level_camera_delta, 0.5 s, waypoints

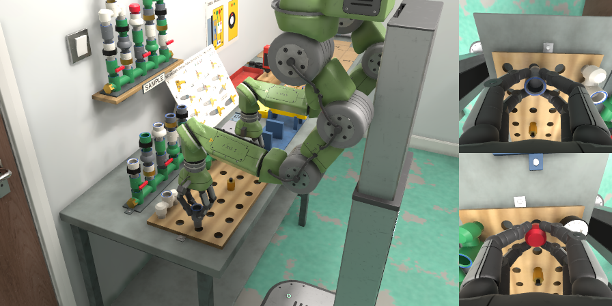R 66 856 1365, 0 100 0, 90 0 -44, 11, tips 18 -13 146, 18 14 146, -18 15 146, -18 -14 146. L -96 832 1030, 0 100 0, -90 0 43, 11, tips 19 12 146, 18 -15 146, -18 -14 146, -18 13 145. Base. Camera 904, 0 53 85, 100 0 0

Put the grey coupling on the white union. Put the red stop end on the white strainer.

R369386475500500500489t499508497i500486494m500488495r500513495 L381387580500500500489t499491497i500512496m500513495r500487495 B500500500
